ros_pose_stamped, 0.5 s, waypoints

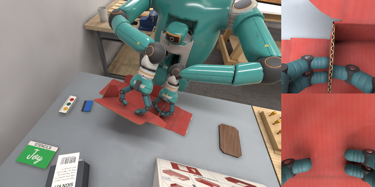R 615 37 163, 58 -5 -81, 0 100 -6, 45, tips 0 -31 129, 12 30 130, -12 30 130. L 483 125 25, 47 3 -88, 5 -100 -1, 0, tips 0 10 127, 12 -5 129, -12 -5 129. Base. Camera 830 215 607, -54 -34 -78, -56 83 2
right_pose: {position: {x: 0.6148, y: 0.0367, z: 0.1634}, orientation: {x: -0.011, y: 0.952, z: -0.028, w: 0.303}}
right_gripper: {position: 0.0446}
right_thumb: {thumb_x: 0.0000, thumb_y: -0.0315, thumb_z: 0.1294}
right_index: {index_x: 0.0115, index_y: 0.0301, index_z: 0.1304}
right_middle: {middle_x: -0.0115, middle_y: 0.0304, middle_z: 0.1301}
left_pose: {position: {x: 0.4835, y: 0.1254, z: 0.0250}, orientation: {x: -0.970, y: -0.025, z: -0.241, w: 0.009}}
left_gripper: {position: 0.0000}
left_thumb: {thumb_x: 0.0000, thumb_y: 0.0099, thumb_z: 0.1275}
left_index: {index_x: 0.0115, index_y: -0.0052, index_z: 0.1293}
left_middle: {middle_x: -0.0115, middle_y: -0.0054, middle_z: 0.1295}
base: {forward: 0.0000, left: 0.0000, turn_left: 0.000}

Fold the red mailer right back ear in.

right_pose: {position: {x: 0.6597, y: 0.0001, z: 0.0776}, orientation: {x: -0.017, y: 0.982, z: -0.030, w: 0.187}}
right_gripper: {position: 0.0450}
right_thumb: {thumb_x: 0.0000, thumb_y: -0.0314, thumb_z: 0.1294}
right_index: {index_x: 0.0115, index_y: 0.0303, index_z: 0.1302}
right_middle: {middle_x: -0.0115, middle_y: 0.0309, middle_z: 0.1308}
left_pose: {position: {x: 0.4818, y: 0.1279, z: 0.0113}, orientation: {x: -0.972, y: -0.027, z: -0.234, w: 0.011}}
left_thumb: {thumb_x: 0.0000, thumb_y: -0.0029, thumb_z: 0.1208}
left_index: {index_x: 0.0115, index_y: 0.0061, index_z: 0.1236}
left_middle: {middle_x: -0.0115, middle_y: 0.0064, middle_z: 0.1235}
